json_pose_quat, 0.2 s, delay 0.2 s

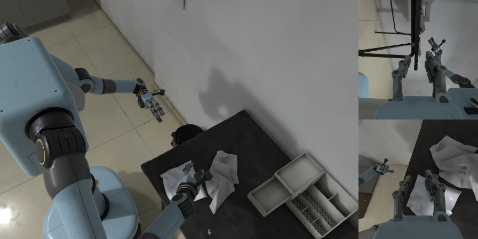R 418 -329 106, 64 57 -51, 31 -80 -51, 34. L 465 21 1, 0 -100 -2, 1 -2 100, 36. Camera 59 -737 1185, 33 48 -81, 84 -54 2
{"right": {"position": [0.418, -0.329, 0.106], "rotation": [0.311, -0.869, -0.042, -0.383], "gripper": 0.034}, "left": {"position": [0.465, 0.021, 0.001], "rotation": [0.701, 0.713, 0.003, -0.004], "gripper": 0.036}}

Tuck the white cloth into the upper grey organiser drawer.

{"right": {"position": [0.453, -0.356, 0.097], "rotation": [0.223, -0.895, -0.155, -0.355], "gripper": 0.091}}
